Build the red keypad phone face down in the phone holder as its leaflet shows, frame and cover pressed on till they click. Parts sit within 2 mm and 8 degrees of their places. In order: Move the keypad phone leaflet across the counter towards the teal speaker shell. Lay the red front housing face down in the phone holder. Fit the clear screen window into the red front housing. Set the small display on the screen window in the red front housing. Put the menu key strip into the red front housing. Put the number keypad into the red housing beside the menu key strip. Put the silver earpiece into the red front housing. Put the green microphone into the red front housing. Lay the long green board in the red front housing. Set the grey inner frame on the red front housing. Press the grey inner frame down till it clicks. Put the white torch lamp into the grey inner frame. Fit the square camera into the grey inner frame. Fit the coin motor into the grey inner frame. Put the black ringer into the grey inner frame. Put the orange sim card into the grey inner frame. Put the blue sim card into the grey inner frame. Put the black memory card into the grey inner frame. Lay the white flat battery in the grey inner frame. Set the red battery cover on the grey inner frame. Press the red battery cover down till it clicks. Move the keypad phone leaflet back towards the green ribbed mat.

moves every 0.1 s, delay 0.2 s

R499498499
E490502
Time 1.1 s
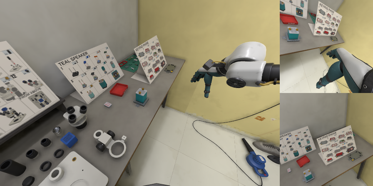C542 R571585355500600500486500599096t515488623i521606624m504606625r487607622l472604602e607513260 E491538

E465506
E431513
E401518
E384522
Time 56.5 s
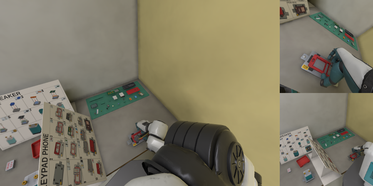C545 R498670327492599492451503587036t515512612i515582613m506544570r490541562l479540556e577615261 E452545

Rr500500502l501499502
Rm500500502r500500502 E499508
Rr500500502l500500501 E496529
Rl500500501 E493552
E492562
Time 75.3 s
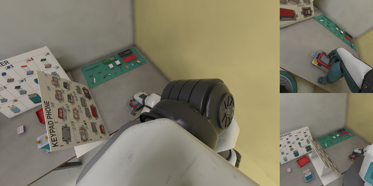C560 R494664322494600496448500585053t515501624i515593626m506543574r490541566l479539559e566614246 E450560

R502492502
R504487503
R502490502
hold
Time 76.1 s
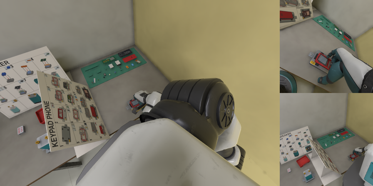C560 R496660322494600496448500585053t515501624i515593626m506543574r490541566l479539559e570612250 E450560

hold
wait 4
R495499502499502501500t500506498i499492494
R492499505498503503500t501511491i500488487
R491499507497503504500t501513483i501488483
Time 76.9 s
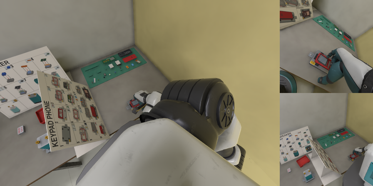C560 R496660322494600496448500585053t515501624i515593625m506543574r490541566l479539559e570613250 E450560

R491499507497502504500t500509485i501491488
R491499507497502504500t499503492i500497495
R491500506497502504500t499503497i500497499
R491502506497503504500t500501500
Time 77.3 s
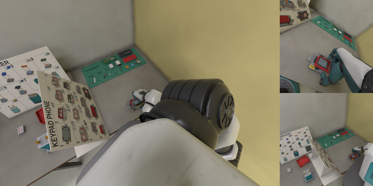C560 R492660325488599493451501587030t516516608i516577608m506543574r490541566l479539559e571614256 E450560

R492504505497503504500t500501500i500498500m500500499r500500499l500500499
R494506503t501502500i500499500m500500501r500499500l500500501
R496508501i500501500l500500501
R497509500t500501499i500501500m500500501
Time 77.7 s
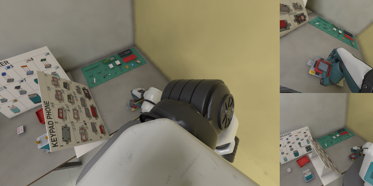C560 R489662327482598489454502589027t516517607i516574608m506543574r490540565l479539559e571614259 E450560

R498509500
R499507500
R499504500
hold
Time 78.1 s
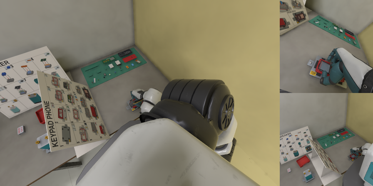C560 R489666328482598489454502589026t516519606i516575608m506543575r490540566l478539560e569616258 E450560

hold
hold
hold
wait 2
R498504500
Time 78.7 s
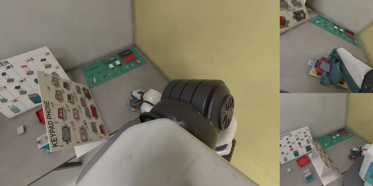C560 R489667328482598489454502589026t516518606i516575608m506543575r490540566l478539560e569616258 E450560

R498508499
R498506499
Rt501500500
Rt501504500
hold
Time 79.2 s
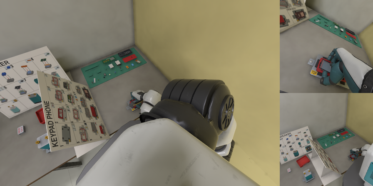C560 R489668328482598489454501589026t516519606i516575608m506543575r490540566l478539560e568616257 E450560

hold
hold
R499502500500501501500
Rt500498501
R499502499500500500500t500500501i501497499m500500498r500501499l501500498
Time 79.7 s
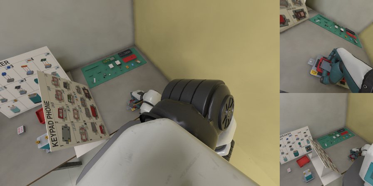C560 R489669328481598489455501589023t517521606i516576608m506543575r490540566l478539560e568616258 E450560

Ri500497499m500500497r500500498l501500497
Rm500500497r500500497
Rt500501500m500500497r500500497l500500498
Rm500500497l500501498
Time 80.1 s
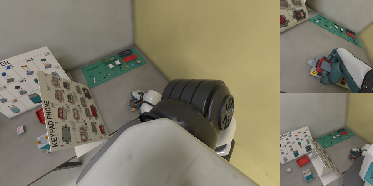C560 R489669328481598489454501589024t517521606i516575607m506544572r491540564l479539557e568616257 E450560

Rm500500497r499501498
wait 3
Rt499499501i500499500m500500503r500500502l500500502
R500497499t500498501i500501500m500500505r500499503l500499503
R500490500t500497501m500500505r500499503
R499487500m500500503r500500502l500499502
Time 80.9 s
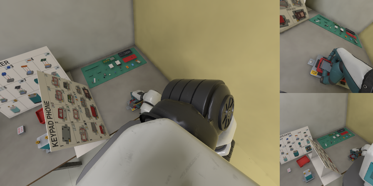C560 R489669328481598489454501589023t517521605i516575607m506543570r490541562l479540556e568616257 E450560

Rr500500502
R498496499
hold
hold
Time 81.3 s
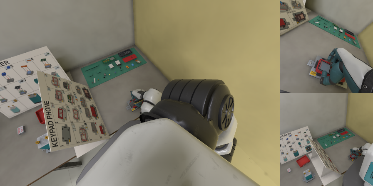C560 R489665328481598489455501589027t517518606i516576607m506543574r490540566l478539559e569615258 E450560

hold
hold
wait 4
R499499500500494500500
R499499500500488499500
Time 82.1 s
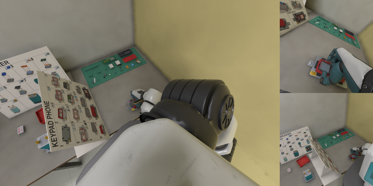C560 R489665328481598489455501589027t517518606i516576607m506543574r490540566l478539559e569615258 E450560

R499501500500489499500t499500500
R499503500500494500500
R499504500
R498502499
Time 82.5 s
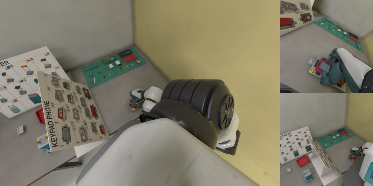C560 R489666327483598487443502582026t516518606i516576607m506543574r490540566l478539559e574612264 E450560

R498501499
hold
hold
hold
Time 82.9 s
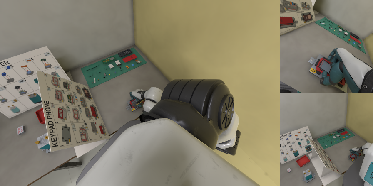C560 R489667327483598487443501582026t516518606i516576607m506543574r490540566l478539559e574613264 E450560

hold
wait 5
R498503500
R498507500
R498506500
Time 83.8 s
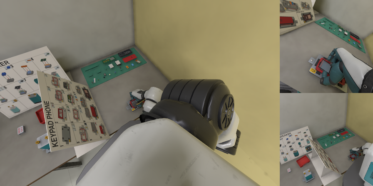C560 R489667327483598487443501582026t516518606i516576607m506543574r490540566l478539559e573613264 E450560

hold
hold
hold
Rt501504500i501495500
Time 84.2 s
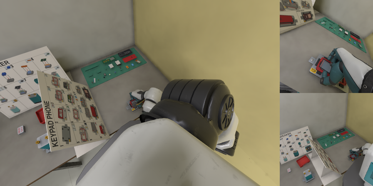C560 R489668328483598487443501582026t516519606i516576607m506543574r490540566l478539559e573613264 E450560

hold
Ri499500500
Ri500501500
Rt500502501
Rt499499501i500499500
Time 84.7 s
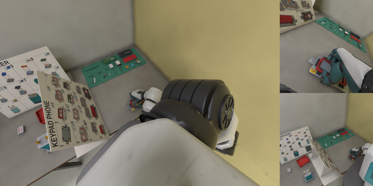C560 R489668328483598487443501582023t517521606i516574608m506543574r490540566l478539559e573614264 E450560

Rt499500500i500496499m500500499r500501499
Rm500500497r500501498l501501498
Rt500501500r500500497
Rm500500497r500500497l501501497
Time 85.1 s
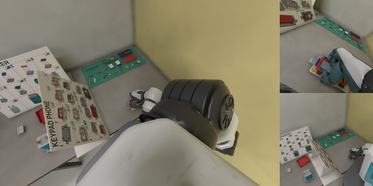C560 R489669328483598487443501582023t517521606i516574608m506543573r490540565l478539559e572614264 E450560

Rm500500497r500500497
Rr500501498
hold
R500500499
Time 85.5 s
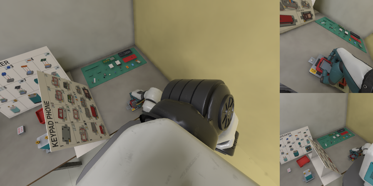C560 R489669328483598487443501582022t517522605i516574608m506543569r490541561l479540556e573614264 E450560

R500497499
R500494499
R499492499t500499500m500500501r500500501
R499493499
Rm500500501l500500501
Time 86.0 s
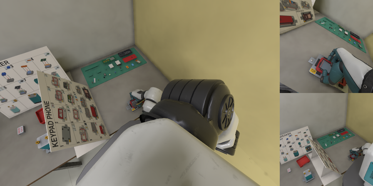C560 R489667328483598487443501582022t517522606i516574608m506543569r490541561l479540556e574613264 E450560

R499499499i500498500m500500501
hold
Rr500500501
hold
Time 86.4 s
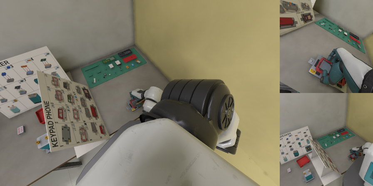C560 R489666328483598487443501582022t517521606i516573608m506543570r490541562l479540556e574613265 E450560

hold
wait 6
Rm500500501
R499496499
R500494499499499499500
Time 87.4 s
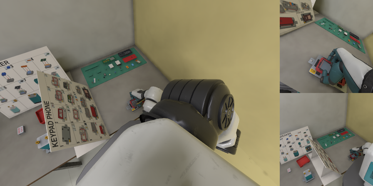C560 R489666327483598487443501582022t517521606i516574608m506543571r490541563l479540557e574613265 E450560

R502494501498497497500
R503497502497495495500
R503500502497495495500
R501502501497497496500
